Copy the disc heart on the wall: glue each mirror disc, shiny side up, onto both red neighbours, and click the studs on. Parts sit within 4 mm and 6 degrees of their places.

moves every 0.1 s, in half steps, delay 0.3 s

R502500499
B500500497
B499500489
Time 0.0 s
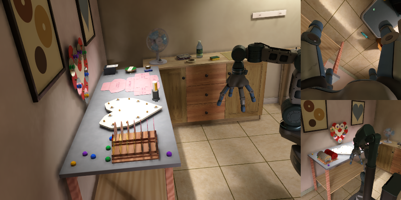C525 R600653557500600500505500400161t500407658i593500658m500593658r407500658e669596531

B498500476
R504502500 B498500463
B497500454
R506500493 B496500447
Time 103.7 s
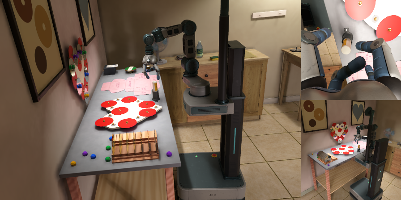C525 R488653691500600500437500578122t500430658i531500658m500570658r517500617e558574701

R516518515t500512500m500488500
R511510508t500512500m500488500
Rt500512500m500488500
Rt500512500m500488500
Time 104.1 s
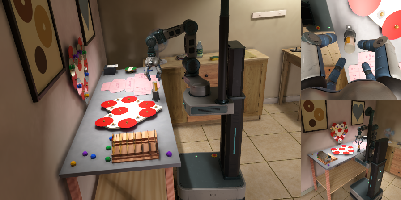C525 R492658695500600500437500578092t500445658i535500657m500556658r466500657e561574701

Rt500507500m500492500
Rt500506498i490500497m500490497r510500497
R499504498t500504500i500500501m500495500r499500500
R499516498t500508498i491500497m500489497r510500497
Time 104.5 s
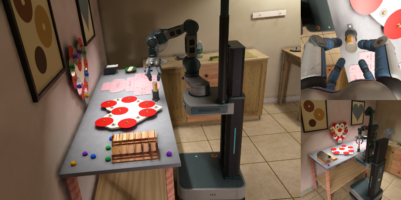C525 R493659695500600500437500578063t500460658i535500657m500542658r465500657e562574701

R499532498t500501500i505500501m500499501r495500501
R499542498t500499501m500501501
R499546498i506500502r494500502
R500542500
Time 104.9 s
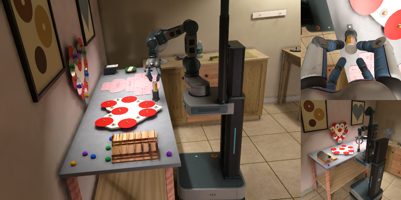C525 R493661695500600500437500578047t500467656i530500656m500532656r471500656e562574701

R501534502
R500518500
R500506500
R500500500500500500500
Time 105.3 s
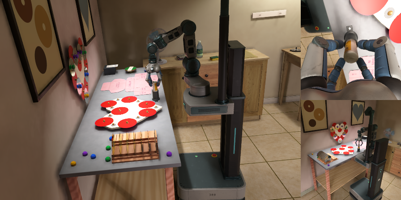C525 R493670695500600500437500578052t500464658i535500657m500535657r465500657e558574701

hold
Rt500506500i495500500m500495500r505500500
hold
Rt500506500i495500500r505500500
Rt500506500i495500500m500495500r505500500
Rt500506500i495500500m500495500r505500500
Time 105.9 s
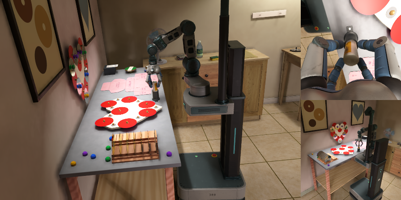C525 R493672695500600500437500578050t500466658i535500658m500534657r466500657e557574701

Rt500506500i495500500m500495500r505500500
Rt500506500i495500500m500495500r505500500
Rt500501499i495500500m500501500r505500500
Rt500503498i498500499m500498499r501500499
